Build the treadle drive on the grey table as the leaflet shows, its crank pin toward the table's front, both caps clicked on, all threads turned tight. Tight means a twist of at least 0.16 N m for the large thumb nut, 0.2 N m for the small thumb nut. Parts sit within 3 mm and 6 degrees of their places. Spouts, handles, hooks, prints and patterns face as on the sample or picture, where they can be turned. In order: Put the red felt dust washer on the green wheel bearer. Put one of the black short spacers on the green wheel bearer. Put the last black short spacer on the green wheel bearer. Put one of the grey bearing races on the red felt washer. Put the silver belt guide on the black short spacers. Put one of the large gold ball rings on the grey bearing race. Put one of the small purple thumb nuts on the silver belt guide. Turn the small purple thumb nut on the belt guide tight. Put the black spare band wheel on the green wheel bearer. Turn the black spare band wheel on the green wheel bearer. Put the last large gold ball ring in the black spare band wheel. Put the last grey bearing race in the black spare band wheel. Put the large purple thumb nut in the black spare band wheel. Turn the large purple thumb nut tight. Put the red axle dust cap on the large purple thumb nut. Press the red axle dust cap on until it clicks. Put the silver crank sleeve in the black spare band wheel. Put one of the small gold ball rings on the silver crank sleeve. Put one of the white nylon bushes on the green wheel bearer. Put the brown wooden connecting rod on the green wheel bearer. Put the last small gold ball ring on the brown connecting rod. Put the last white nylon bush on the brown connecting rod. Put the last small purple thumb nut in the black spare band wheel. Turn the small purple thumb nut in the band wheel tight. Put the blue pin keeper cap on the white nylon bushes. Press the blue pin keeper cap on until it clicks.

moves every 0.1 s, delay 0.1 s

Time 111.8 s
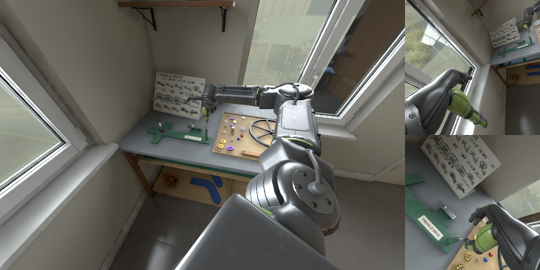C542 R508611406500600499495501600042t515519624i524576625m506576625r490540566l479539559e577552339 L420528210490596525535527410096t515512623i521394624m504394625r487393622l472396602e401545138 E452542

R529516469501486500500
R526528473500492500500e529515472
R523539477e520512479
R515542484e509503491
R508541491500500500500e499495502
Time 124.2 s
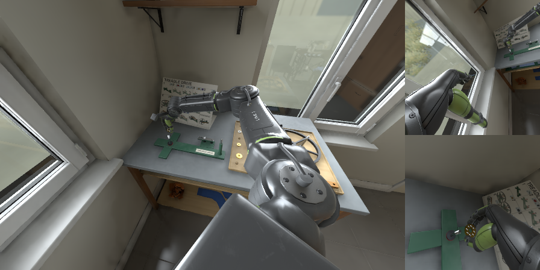C542 R451623399500600500437500578027t516526624i525567625m506568625r490543556l478542551e535554352 L420528210490596525535527410096t515512623i521394624m504394625r487393622l472396602e402546138 E452542

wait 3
R499502495
R496505490500500501500
R495506488
R496506490499500501500
R498507494
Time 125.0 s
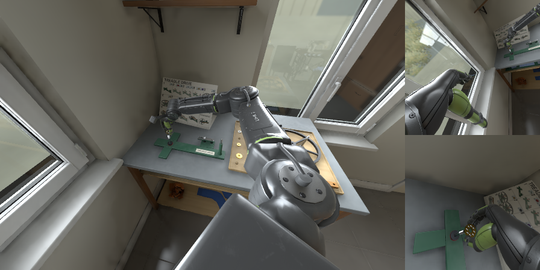C542 R449625395499600500437500578027t516526624i525567625m506568625r490543556l478542551e535556352 L420528210490596525535527410096t515512623i521394624m504394625r487393622l472396602e402546138 E452542

R499507498
R500504500
R500501501i498493498m500496499
R501500501
R502500501
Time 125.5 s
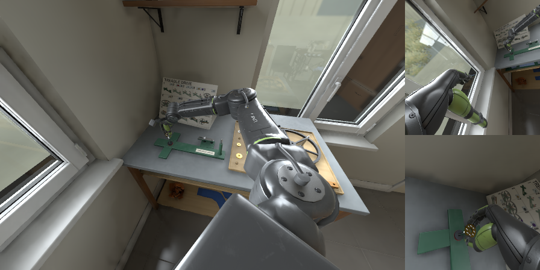C542 R448628395499600499437500578027t516526624i524567625m506568625r490543556l478542551e534557352 L420528210490596525535527410096t515512623i521394624m504394625r487393622l472396602e402546138 E452542

hold
R502499499
hold
R501500498
R500500498
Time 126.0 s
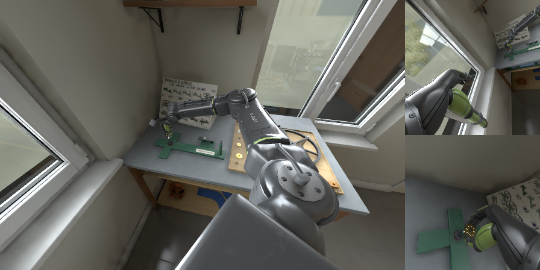C542 R448628395499600499437500578027t516525624i524567625m506568625r490543556l478542551e534557352 L420528210490596525535527410096t515512623i521394624m504394625r487393622l472396602e402546138 E452542

R499500499
R499499500
R500499501
hold
R501499501
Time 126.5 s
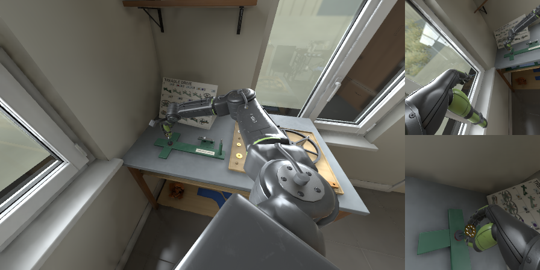C542 R448629395499600499437500578027t516525624i524567625m506568625r490543556l478542551e533557352 L420528210490596525535527410096t515512623i521394624m504394625r487393622l472396602e402546138 E452542

R502499500
hold
R501501499
hold
R501500499
